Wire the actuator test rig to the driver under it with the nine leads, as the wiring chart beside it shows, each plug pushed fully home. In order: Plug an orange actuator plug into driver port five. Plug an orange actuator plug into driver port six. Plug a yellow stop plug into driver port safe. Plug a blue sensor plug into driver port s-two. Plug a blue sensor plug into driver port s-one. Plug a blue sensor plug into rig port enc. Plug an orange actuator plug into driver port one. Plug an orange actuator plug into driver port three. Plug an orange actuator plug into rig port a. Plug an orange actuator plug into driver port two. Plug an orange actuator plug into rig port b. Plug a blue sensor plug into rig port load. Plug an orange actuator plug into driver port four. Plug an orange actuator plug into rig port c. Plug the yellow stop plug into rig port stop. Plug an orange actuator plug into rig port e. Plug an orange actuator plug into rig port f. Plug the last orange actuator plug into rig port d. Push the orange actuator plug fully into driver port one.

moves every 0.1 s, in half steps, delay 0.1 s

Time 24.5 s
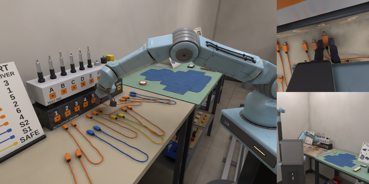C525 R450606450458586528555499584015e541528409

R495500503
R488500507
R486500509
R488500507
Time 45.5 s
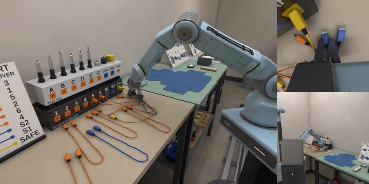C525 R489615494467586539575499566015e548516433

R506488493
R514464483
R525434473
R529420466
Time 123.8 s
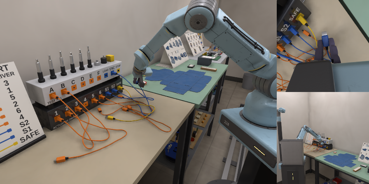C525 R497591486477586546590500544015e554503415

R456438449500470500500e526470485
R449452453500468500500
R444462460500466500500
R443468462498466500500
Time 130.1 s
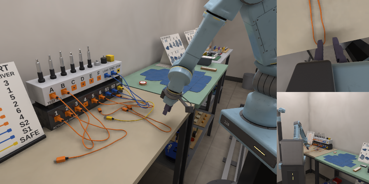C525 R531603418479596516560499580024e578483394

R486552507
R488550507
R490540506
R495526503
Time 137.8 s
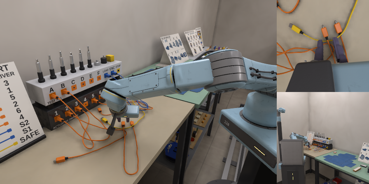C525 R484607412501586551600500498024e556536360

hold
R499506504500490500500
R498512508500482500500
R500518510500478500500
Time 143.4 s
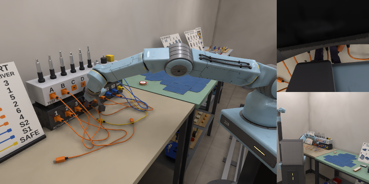C525 R439607442456585530555499584015e537541408

R500502498498500500509
hold
hold
R500496498
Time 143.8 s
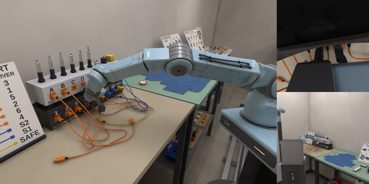C525 R439607442456585529555500584024e537541408

R506484493
R513472487502502500500
R522468485502510500500
R529476488502522500500
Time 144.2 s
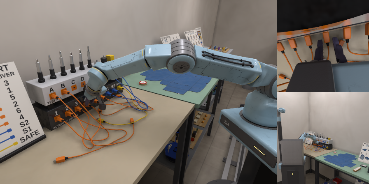C525 R441603440457585530556499583024e538537406

R530490495502530500500
R529502499502534500500
R527508500501536502500
R527508498503534503500
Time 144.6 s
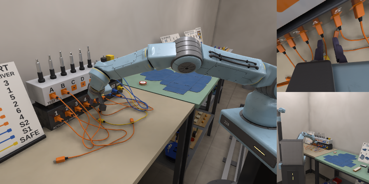C525 R447601439464584540574499568024e541534397

R525508498504534501500
R525508500502534500500
R520506501501528502500
R515502499501520502500
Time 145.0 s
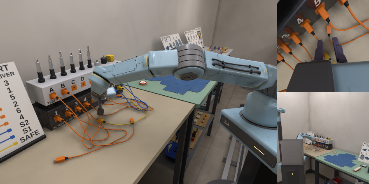C525 R453603439474583550588500547024e541539390

R508504500
hold
hold
hold
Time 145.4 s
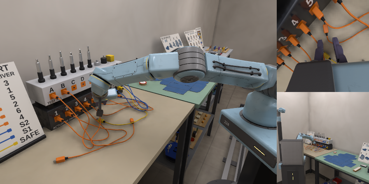C525 R454603439477582552591500541024e541540388

R496516507500502498500
R492532517500504498500
R486542524500504500500
R488544526500504500500
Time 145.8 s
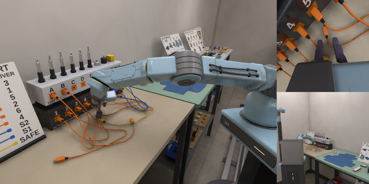C525 R453608441478582552592499539024e540544390

R490540524
R492530519
R496516509
R497506503
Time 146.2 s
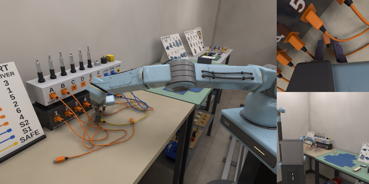C525 R451615446479582553593499538024e537552396

R500502502
hold
hold
R500500500500500500476
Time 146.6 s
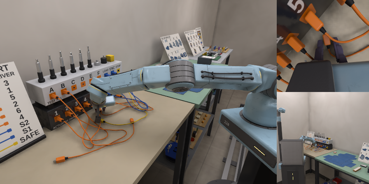C525 R451616446479582553593499538024e537552397

hold
hold
hold
hold
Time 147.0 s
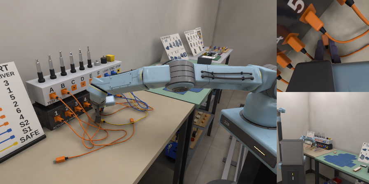C525 R451616446479582553593499538015e537552397

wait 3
R500498498
R505480487
R508458473500498500500e512468468
R507436461500494502500
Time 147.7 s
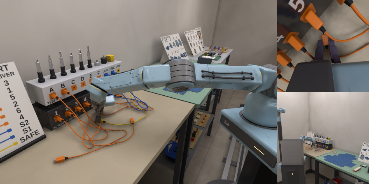C525 R451614445479582553593499538015e538551395

R505424454500486502500
R493426457497478503500
R482434463497470503500
R476446470497466503500
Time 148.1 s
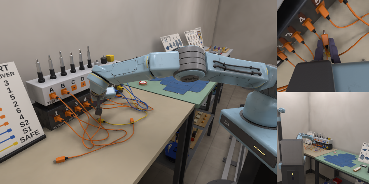C525 R452599436472583549588502547015e542538388

R475454474495466505500
R474456478495466505500
R474456480495466505500
R472458477497468505500
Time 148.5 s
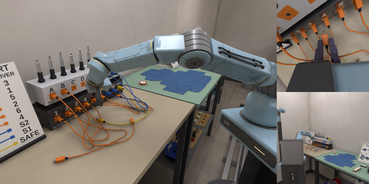C525 R446588430459583538573506568015e545527391

R469460485497470503500
R464472498497478503500
R463484510498488501500
R475496509
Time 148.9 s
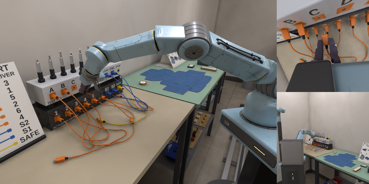C525 R440580427449582526556509582015e544524398

R493498504500498502500
R500498500
hold
hold
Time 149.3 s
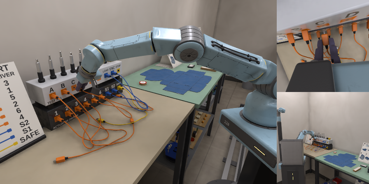C525 R437579428448582524554510583015e543526402

hold
R495500503500500498500
R490500508
R487500511
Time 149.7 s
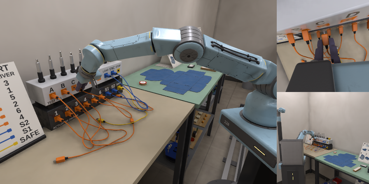C525 R436579428449582524554510583015e542527402

R488500509
R486500507
R484500509
R483500510
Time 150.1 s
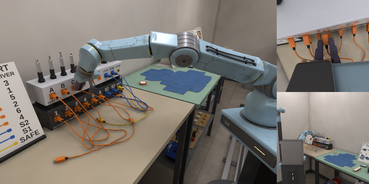C525 R434579430450583524555509583015e540532406

R484500509
R488500507
hold
R496500501
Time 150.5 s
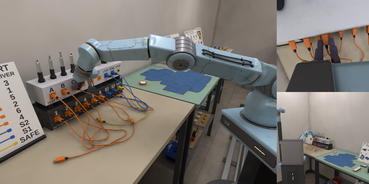C525 R433579431450583524555509583015e539536408

R499500498
R501500496
hold
hold
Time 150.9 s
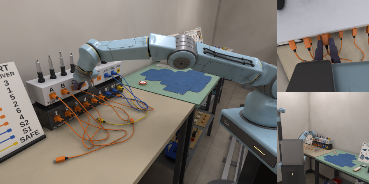C525 R433579431449583524555509583015e539534407

R500500498500500500510
R500500498500500500509
hold
R500498500
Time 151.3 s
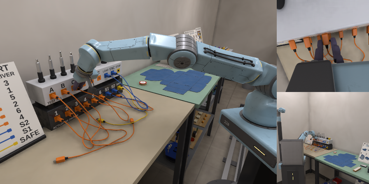C525 R433579430449582524555509583024e539534407

R500496498
R508484494
R519474490
R540476503499500498500
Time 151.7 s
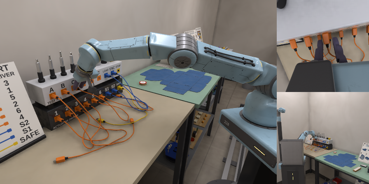C525 R433578430449582524555509583024e540532406

R561488520497500493500
R575506538498500491500
R587522551497500487500
R589534558497502487500
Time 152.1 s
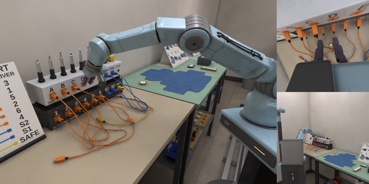C525 R443575432451584523555509583024e547516402

R589534560497502487500
R591532558495500487500
R591532560495500487500e525462533
R590532562497502487500
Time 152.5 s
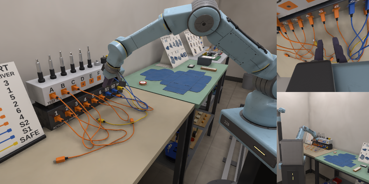C525 R465582446460589521556506583024e554504408

R589532558497502485500
R589532560495500485500
R591534560495500487500
R589536560497502487500
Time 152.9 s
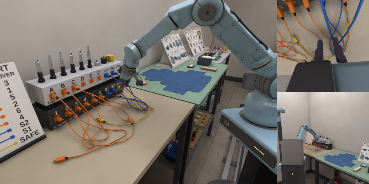C525 R485590459470594518557502582024e559497417

R583536556497502487500
R558542544496500491500
R524548528499500496500
R504536509
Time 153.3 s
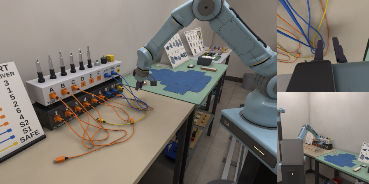C525 R502598471477596516557500582024e562495427

R500512502
hold
hold
R495518503
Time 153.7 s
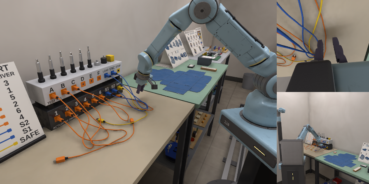C525 R502602473478596516557499582024e560497429

R490536506498498500500
R488548507
R490552508500498500500
R490544506
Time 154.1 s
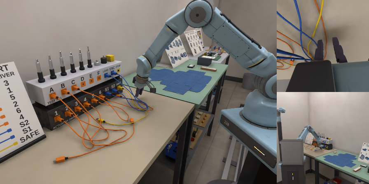C525 R501609474479597515557500582024e557502432

R492534506
R495520503
R498508501
R500502500
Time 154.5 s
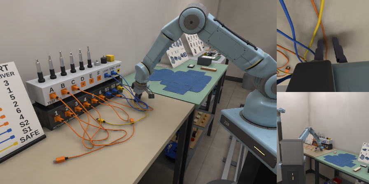C525 R499617475478596515556500583024e553507434

hold
hold
R500500500500500500476
hold
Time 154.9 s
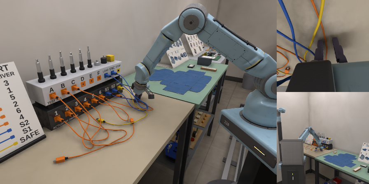C525 R499617475478596515556500583024e553507435

hold
hold
R502498500
R514494501500492500500
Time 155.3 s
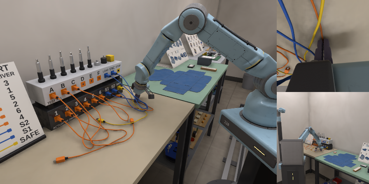C525 R499617475478596515556500583003e553507435

R528488504500482500500
R539486507500476500500
R543488508500474500500
R545492508500472500500
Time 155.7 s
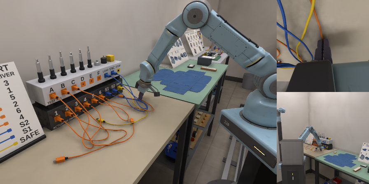C525 R505615476477596512544499590002e558503440

R546498506500472500500
R546500506500472500500
R544498506500472500500
R545498508498472500500
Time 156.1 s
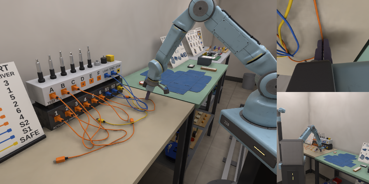C525 R515614477475596507524499597002e566498450

R546500506498472500500
R543502508500472500500
R544502506500474500500
R542506506500474500500
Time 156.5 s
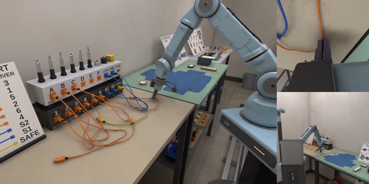C525 R525614479474597502503499600002e575495460

R539508507500476500500
R536512506500480500500
R528510504500484500521
R516506502500490500500
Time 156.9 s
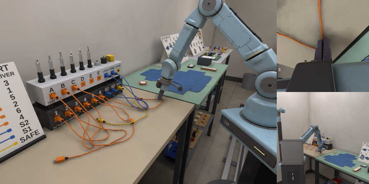C525 R533616480474597498487499599002e582495469

hold
hold
R502496500
R506480501
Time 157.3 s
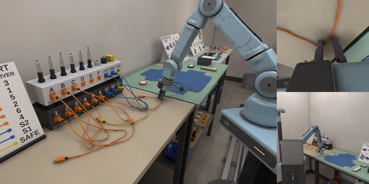C525 R535617480474597497483499599024e584495471

R510462502
R512456501
R510460502
R506478501
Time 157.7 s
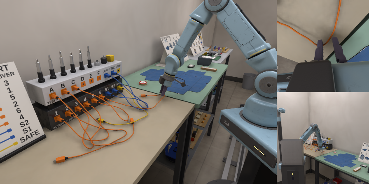C525 R537609481474597497483499599024e588490468

R502494500
hold
hold
hold
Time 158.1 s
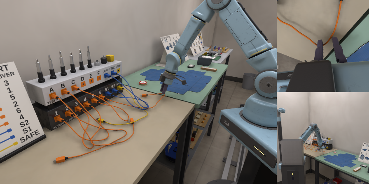C525 R537607481474597497483499599024e590488467

R492500500499504504500
R484500498498508510500
R482502498499510514500
R479502495499510514500
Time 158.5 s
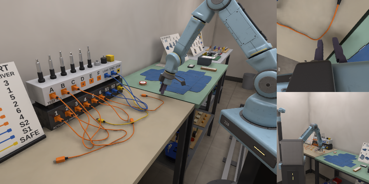C525 R535607481469595497487499599024e590489468

R467498482499514514500
R453492464499516514500
R443486444500514508500
R436480432500512500500
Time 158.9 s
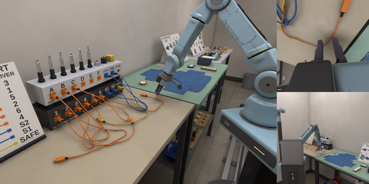C525 R527606475460592500498499600024e589490469

R431478425502512499500
R432478423502512499500
R433482425502512499500
R432484429502514500500
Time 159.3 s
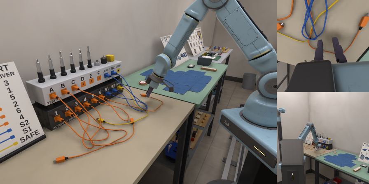C525 R512602459461592504507498600024e577487449

R428488428501516502500
R426494428501516502500
R422498429501516504500e459528404
R423502433501516506500
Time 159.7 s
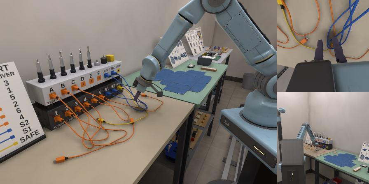C525 R496600443460591510519497598024e567489425

R423506435501518506500
R418510430502520509500
R421510434502520509500
R422510439502518509500
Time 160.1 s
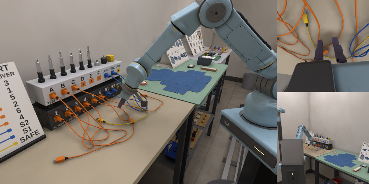C525 R479601428457589516533498595024e559499404

R434508448503514507500
R452508460501512506500
R476502480
hold
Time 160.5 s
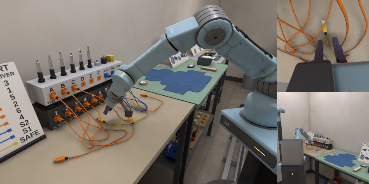C525 R467602419455587521542499591024e554512388

hold
R500502502
R501502502
R509510506500498500500
R514522511500494500500
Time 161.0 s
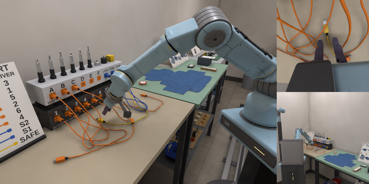C525 R466603418455586522542500591024e553513387

R501538515
R483546512
R470538505
R465524500
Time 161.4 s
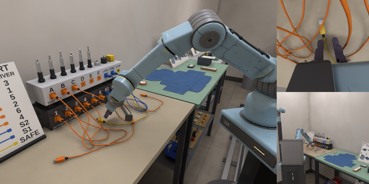C525 R465610421454587520540499592024e550516391

R471518501
R481522504
R489516504
R496506501
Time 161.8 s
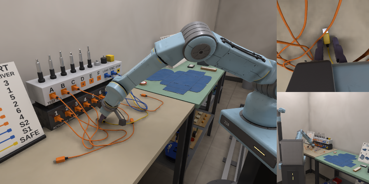C525 R459615421454587520540499592024e546523392

R500502500
hold
R500500500500500500476
hold
